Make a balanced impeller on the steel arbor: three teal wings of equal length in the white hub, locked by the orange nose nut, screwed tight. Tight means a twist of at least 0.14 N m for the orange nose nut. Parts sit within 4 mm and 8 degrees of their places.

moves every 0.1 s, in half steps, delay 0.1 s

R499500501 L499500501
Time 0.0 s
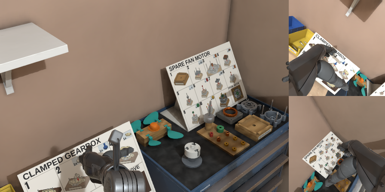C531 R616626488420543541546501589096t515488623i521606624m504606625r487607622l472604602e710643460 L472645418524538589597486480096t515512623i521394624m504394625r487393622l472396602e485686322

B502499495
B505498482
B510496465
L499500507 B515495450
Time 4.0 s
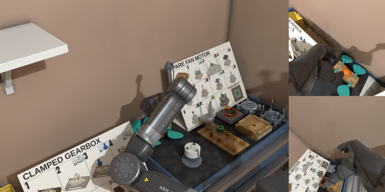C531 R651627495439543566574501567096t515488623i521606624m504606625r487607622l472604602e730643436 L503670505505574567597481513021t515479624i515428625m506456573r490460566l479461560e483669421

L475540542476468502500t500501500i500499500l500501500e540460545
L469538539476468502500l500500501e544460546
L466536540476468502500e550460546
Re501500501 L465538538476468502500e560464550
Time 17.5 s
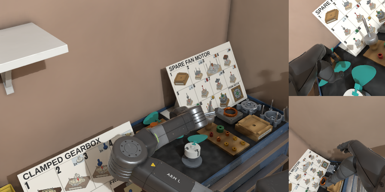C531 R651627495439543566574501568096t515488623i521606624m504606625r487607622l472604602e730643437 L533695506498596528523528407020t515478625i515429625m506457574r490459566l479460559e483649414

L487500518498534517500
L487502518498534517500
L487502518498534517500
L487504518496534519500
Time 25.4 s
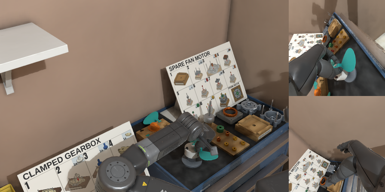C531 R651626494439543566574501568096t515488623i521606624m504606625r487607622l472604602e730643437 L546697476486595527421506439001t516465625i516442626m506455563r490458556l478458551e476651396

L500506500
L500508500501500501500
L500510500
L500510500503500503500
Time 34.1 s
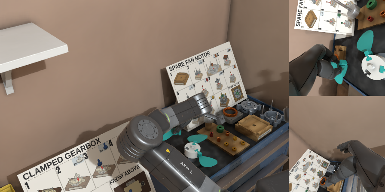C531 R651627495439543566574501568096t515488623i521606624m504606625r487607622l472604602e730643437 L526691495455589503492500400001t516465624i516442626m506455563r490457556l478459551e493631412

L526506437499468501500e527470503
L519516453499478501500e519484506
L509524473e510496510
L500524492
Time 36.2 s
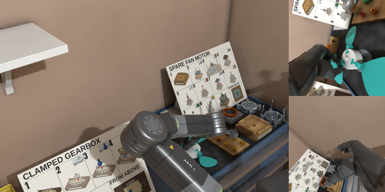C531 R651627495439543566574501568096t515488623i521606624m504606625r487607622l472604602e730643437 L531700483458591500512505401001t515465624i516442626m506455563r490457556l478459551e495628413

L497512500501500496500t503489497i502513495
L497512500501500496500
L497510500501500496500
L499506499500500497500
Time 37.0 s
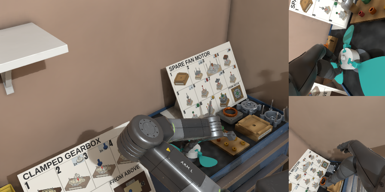C531 R651627495439543566574501568096t515488623i521606624m504606625r487607622l472604602e730643437 L531704483462592501512506401001t516465624i517442625m506455563r490457556l478459551e493631413

Lt500496499i500504499
Lt500501500i500499500
Li500499500
L499498501t500502500i500498500
Lt501502500i500498500
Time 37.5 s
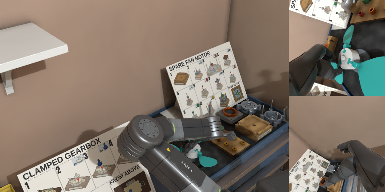C531 R651627495439543566574501568096t515488623i521606624m504606625r487607622l472604602e730643437 L531704483462592501512506401004t516467625i516440626m506455563r490457556l478459551e493631413

L497494500t501505500i500495500m500500501r500501501l500500501
L499490499t500510500i500490500m500501505r500502504l500501503
L499474499t499513500i499487500m500501504l501503504
L496462504m500501507r500501507l501502505e504484484
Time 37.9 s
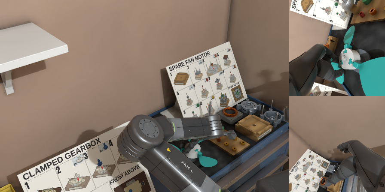C531 R651627495439543566574501568096t515488623i521606624m504606625r487607622l472604602e730643437 L531702483462592501512505401014t516474625i516433626m506456565r490459558l478459552e493631413

L484456520500500494500m500500506r500501505l500501503e498488479
L472462539500502489500m500500506r500500504l500500502
L457472561499502483500m500500504r500500502l500500502
L446486576499502477500r500500502
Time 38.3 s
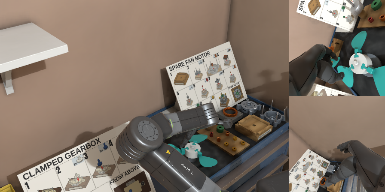C531 R652626494439543566574501568096t515488623i521606624m504606625r487607622l472604602e730643437 L528694488467594501511505401025t515481625i515426626m506456573r490459564l478461556e492630409

L441494584500502476500e483534512
L440498586500502476500l501500502e488536522
L442498586500502476500r500500501e493536529
L445500583500504476500e497538535
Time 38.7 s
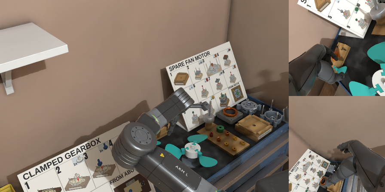C531 R651626495439543566574501568096t515488623i521606624m504606625r487607622l472604602e730643437 L517693506483599500511502401026t515482625i515425626m506457574r490460565l479461559e489636412

L451502574502504477500e501536537
L457504564502502480500
L464504551501500487500
L475506536501500493500
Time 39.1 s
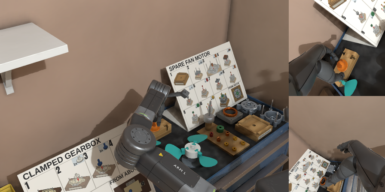C531 R651627495439543566574501568096t515488623i521606624m504606625r487607622l472604602e730643437 L507694520498600500509500400026t515482625i515425626m506457574r490460566l479461559e489644419

L487504520
hold
hold
L500498497500500500500
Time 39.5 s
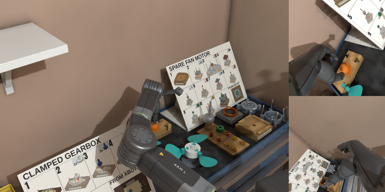C531 R651627495439543566574501568096t515488623i521606624m504606625r487607622l472604602e730643437 L505695524500600500509500400026t515482625i515425626m506457574r490460566l479461559e490647423

L499498499
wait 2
Lt500501500i500498500m500500501
Lt499507501i501490501m499499512
Lt499518501i504479501m498490532
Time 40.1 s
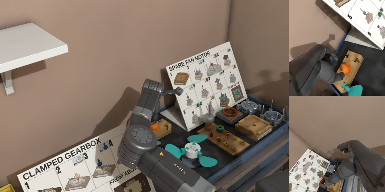C531 R651627495439543566574501568096t515488623i521606624m504606625r487607622l472604602e730643437 L505695524500600500509500400026t515482625i515424626m506457575r490460566l479461559e490647423

Lt500525500i506477500m499462547
Lt501523498i506482498m500441538
Lt501515497i505488497m502455520
Lm502473502
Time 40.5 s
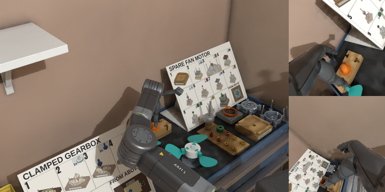C531 R651627495439543566574501568096t515488623i521606624m504606625r487607622l472604602e730643437 L505695524500600500509500400087t515508624i521399626m505413625r490460566l479461559e490647423

Lm501488499
hold
hold
L497506497t500492501i500503500m500505500
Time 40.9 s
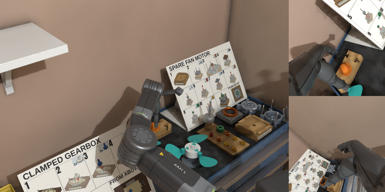C531 R651627495439543566574501568096t515488623i521606624m504606625r487607622l472604602e730643437 L505695524500600500509500400096t515512623i523396625m507394625r490460566l479461559e490647423

L496512499t500487501i500509500m500511500
L496518499t499484501i500511500m500513500
L497518500t499486500m500513500
L499518499t500487500i501508499m500513500
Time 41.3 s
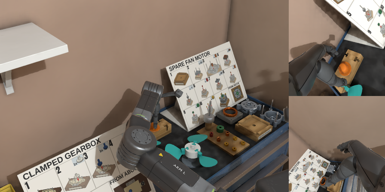C531 R651627495439543566574501568096t515488623i521606624m504606625r487607622l472604602e730643437 L505698524500600500509500400077t515498624i523407626m506406625r490460566l479461559e490648423

L499518499t500488500i500512500m500512500
L499518499t500493500i500513500m500511500
L499518499t500495500i500506500m500505500
L499516499i500505500m500503500e500500500
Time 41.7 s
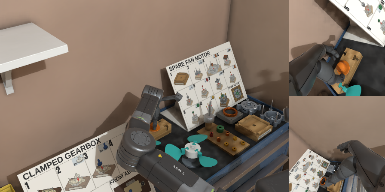C531 R651627495439543566574501568096t515488623i521606624m504606625r487607622l472604602e730643437 L504702524500600500509500400051t515486624i523419625m506420625r490460566l479461559e489650423

L499514499t500497500i500501500r500500499
L501508499t500500501i500502500r499500500
Lt500498500i500501500m500502500
Lt500501500m500501500
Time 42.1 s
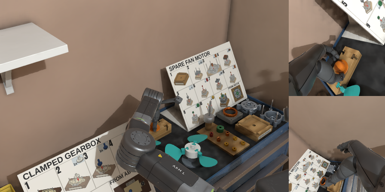C531 R651627495439543566574501568096t515488623i521606624m504606625r487607622l472604602e730643437 L505704524500600500509500400047t515484625i524421625m506422625r490460566l479461559e489650423

hold
Lt500501500r501500500
Lt500495500i500505500m500505500
Lt500495500
Lt500495500
Lt500496500i500505500m500504500
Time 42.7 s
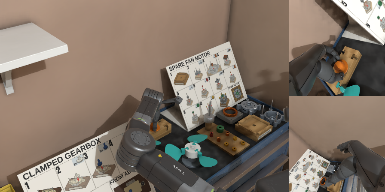C531 R651627495439543566574501568096t515488623i521606624m504606625r487607622l472604602e730643437 L504704524500600500509500400038t515480624i523426625m506427625r491460566l479461560e489650423

Lt500496500m500504500
Lt500496500i500504500m500504500
Lt500496500i500504500m500504500
Lt500495500i500504500m500504500
Lt500499500i501500500m499500500
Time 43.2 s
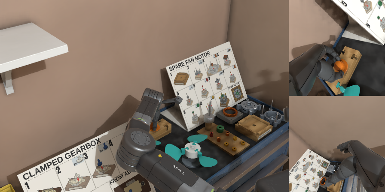C531 R651627495439543566574501568096t515488623i521606624m504606625r487607622l472604602e730643437 L504704524500600500509500400029t515476625i524431625m506432625r491460566l479461560e489650423

Lt500493498i500502499m500502499r500500499l500500499
Lt501488497i499504499m500504498r500500497l500500498
Lt501485496i499507498m500507497l500500497
L499490499t501487497r499500497
L499476499500498500500t501487497i499508498m500507498r499500497l501499497
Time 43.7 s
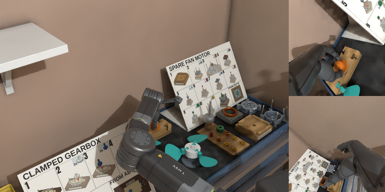C531 R651627495439543566574501568096t515488623i521606624m504606625r487607622l472604602e730643437 L504704524500600500509500400027t515474624i524431625m506432625r491460564l479461558e489650423

L501460496500492500500
L510448490500484500500r500500497l501499498
L522450477500474500500r500499497l500500498
L537466458500466500500e510450477
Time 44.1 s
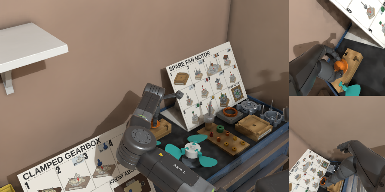C531 R651627495439543566574501568096t515488623i521606624m504606625r487607622l472604602e730643437 L505698523500600500514500401027t515474624i524432625m506433625r490460561l479460555e490647423

L546482444500460500500t501486497r500499497l500500498e512448475
L550492440500460500500e515452478
L550498440500460500500
L552500441499460499500r500499498l500499499
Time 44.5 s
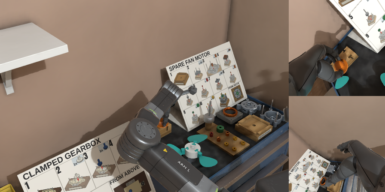C531 R651626495439543566574501568096t515488623i521606624m504606625r487607622l472604602e730643437 L514693514500600501540501408027t515474624i524432625m506433625r490459558l479460552e492637418

L550498443499460499500
L550498443499460499500
L552500441497460500500e536462506
L553498440497460500500e543460510
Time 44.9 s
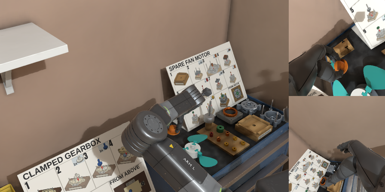C531 R651627495439543566574501568096t515488623i521606624m504606625r487607622l472604602e730643437 L524693502500600501564500423027t515474624i524432625m506433625r490458556l478459551e496630417

L552500441499462499500
L549500444499464499500
L541504453499472499500
L530508468499482499500
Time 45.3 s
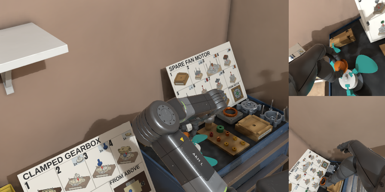C531 R651627495439543566574501568096t515488623i521606624m504606625r487607622l472604602e730643437 L535693490500600501582500443027t515474624i524432625m506433625r490458556l478459551e504623418

L518508481499470499500
L505506491499434499500e554488539
L500502497499406499500e570492551
L500500500497396500500
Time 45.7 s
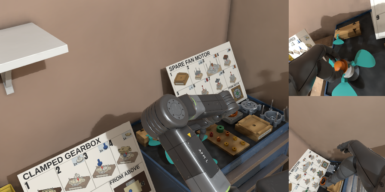C531 R651626494439543566574501568096t515488623i521606624m504606625r487607622l472604602e730643437 L539694485501600501595500469027t515474624i524432625m506433625r490458556l478459551e511621423

L499500501497396500500
L497498500500396500500
L496498499500418500500e528516531
L497500497500458500500
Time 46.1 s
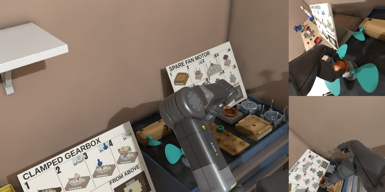C531 R652627495439543566574501568096t515488623i521606624m504606625r487607622l472604602e730643437 L540694485500600500591500542027t515474624i524432625m506433625r490458556l478459551e522623433

L499500499
hold
hold
hold
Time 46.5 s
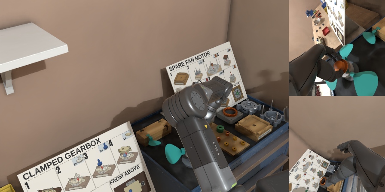C531 R651627495439543566574501568096t515488623i521606624m504606625r487607622l472604602e730643437 L540695485500600500581500558027t515474624i524432625m506433625r490458556l478459551e524624435

L501504499
L503508497
L503508497
L499506499
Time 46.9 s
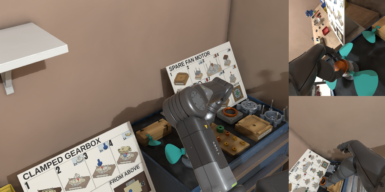C531 R651627495439543566574501568096t515488623i521606624m504606625r487607622l472604602e730643437 L540696484500600500582500558027t515474624i524432625m506433625r490458556l478459551e524624435

L499506499
L499506499
L499504499
L497502500
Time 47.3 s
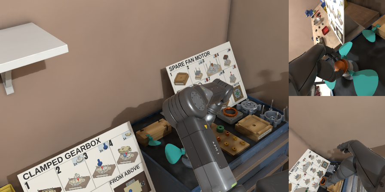C531 R651627495439543566574501568096t515488623i521606624m504606625r487607622l472604602e730643437 L541697484500600500582500558027t515474624i524432625m506433625r490458556l478459551e524625436

hold
hold
L499500499500544500500
L499500499500588500500e475478466
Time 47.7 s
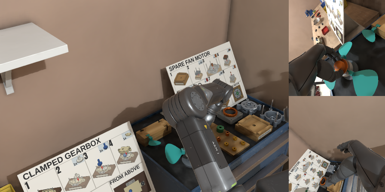C531 R651627495439543566574501568096t515488623i521606624m504606625r487607622l472604602e730643437 L540697484500600500583500556027t515474624i524432625m506433625r490458556l478459551e524625436

L498498496501610499500
L497498497501610499500
L497500497500612500500e436494443
L499500499500610500500
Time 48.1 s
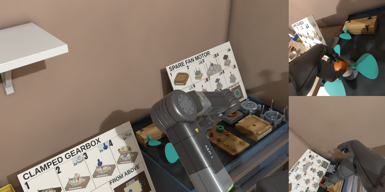C531 R651627495439543566574501568096t515488623i521606624m504606625r487607622l472604602e730643437 L540697484501600500598499482027t516474624i524432625m506433625r490458556l478459551e515622428

L499500499500610500500e418518435
L499500499501610499500
L499500499501612499500e409548427
L499500499501610499500
